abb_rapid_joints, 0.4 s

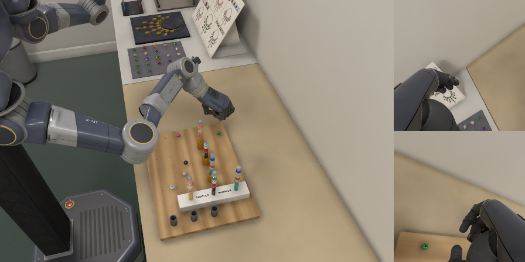R joints 6 70 -79 62 30 -81 82, 641 -34 142, 4 2 -100, 91 -41 3, 12, tips 18 28 106, 17 66 108, 6 43 74, -10 40 66, -21 39 59. L joints 47 76 -28 93 52 -115 13, 506 340 416, 0 0 -100, -100 0 0, 96, tips 15 12 123, 21 -106 124, 4 -106 125, -13 -107 122, -28 -104 102. Torso joints 627. Base. Camera 390 -814 974, 15 65 -74, 97 -23 -1
T_ROB_R: MoveAbsJ [6.0,70.1,-79.2,61.5,29.6,-80.6,81.9], vmax, fine, tool0;
T_ROB_R: g_MoveTo 12.0;
T_ROB_R: Set_thumb [17.8,27.6,106.2];
T_ROB_R: Set_index [17.3,66.1,108.1];
T_ROB_R: Set_middle [6.3,43.3,73.8];
T_ROB_R: Set_ring [-9.9,40.1,65.8];
T_ROB_R: Set_little [-21.2,39.4,59.3];
T_ROB_L: MoveAbsJ [47.4,76.5,-27.8,93.3,51.6,-115.4,13.0], vmax, fine, tool0;
T_ROB_L: g_MoveTo 96.0;
T_ROB_L: Set_thumb [15.1,12.0,123.1];
T_ROB_L: Set_index [21.1,-105.7,124.2];
T_ROB_L: Set_middle [4.0,-106.2,125.3];
T_ROB_L: Set_ring [-12.5,-106.9,121.5];
T_ROB_L: Set_little [-28.1,-104.4,102.2];
Set_torso [627.2];
Set_base [0.0,0.0,0.0];

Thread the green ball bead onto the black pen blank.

T_ROB_R: MoveAbsJ [-4.8,65.1,-80.6,42.6,26.1,-71.5,89.6], vmax, fine, tool0;
T_ROB_R: Set_thumb [17.7,27.6,106.2];
T_ROB_R: Set_index [17.0,65.9,107.9];
T_ROB_R: Set_middle [6.3,43.5,73.7];
T_ROB_R: Set_ring [-9.9,39.9,65.1];
T_ROB_R: Set_little [-21.0,39.3,59.4];
T_ROB_L: MoveAbsJ [47.3,76.7,-27.7,93.2,51.8,-115.5,13.1], vmax, fine, tool0;
Set_torso [625.8];
Set_base [0.0,0.1,0.0];
